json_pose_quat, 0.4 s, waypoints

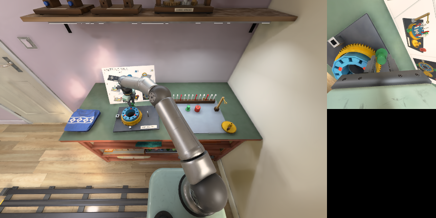R 612 409 67, 0 0 -100, 94 -35 0, 33. Base. Head 0 50. Camera 9 150 725, 64 0 -77, 0 -100 0
{"arm": {"position": [0.612, 0.409, 0.067], "rotation": [0.000, 0.821, 0.570, 0.002], "gripper": 0.033}, "base": [0.000, 0.000, 0.000], "head": [0.002, 0.873]}

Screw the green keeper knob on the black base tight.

{"arm": {"position": [0.612, 0.409, 0.068], "rotation": [-0.001, 0.506, 0.863, 0.002]}}
